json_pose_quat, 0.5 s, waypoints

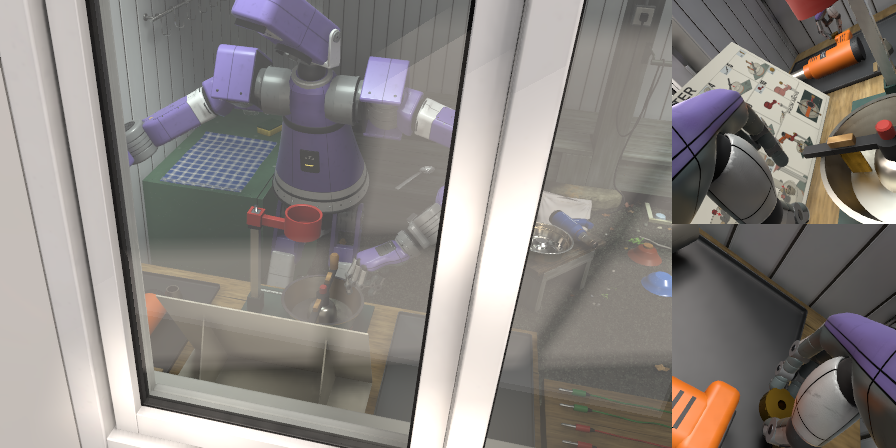R 534 -475 56, 0 0 -100, 100 -4 0, 23, tips 15 27 124, 24 65 125, 7 66 125, -10 41 58. L 428 221 174, 13 -22 -97, -49 84 -26, 23, tips 15 -20 124, 15 -73 125, 7 -44 74, -10 -40 66. Base. Camera 1659 399 1087, -84 -17 -51, -22 97 5
{"right": {"position": [0.534, -0.475, 0.056], "rotation": [0.002, 0.720, 0.694, -0.001], "gripper": 0.023, "thumb": [0.015, 0.027, 0.124], "index": [0.024, 0.065, 0.125], "middle": [0.007, 0.066, 0.125], "ring": [-0.010, 0.041, 0.058]}, "left": {"position": [0.428, 0.221, 0.174], "rotation": [0.032, -0.258, 0.957, -0.126], "gripper": 0.023, "thumb": [0.015, -0.020, 0.124], "index": [0.015, -0.073, 0.125], "middle": [0.007, -0.044, 0.074], "ring": [-0.010, -0.040, 0.066]}, "base": [0.000, 0.000, 0.000]}

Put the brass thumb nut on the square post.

{"right": {"position": [0.534, -0.475, 0.075], "rotation": [0.001, 0.720, 0.694, -0.001], "gripper": 0.008, "thumb": [0.016, 0.045, 0.119], "index": [0.023, 0.057, 0.123], "middle": [0.006, 0.057, 0.122], "ring": [-0.010, 0.042, 0.056]}, "left": {"gripper": 0.024, "index": [0.015, -0.074, 0.125], "middle": [0.007, -0.044, 0.075]}}
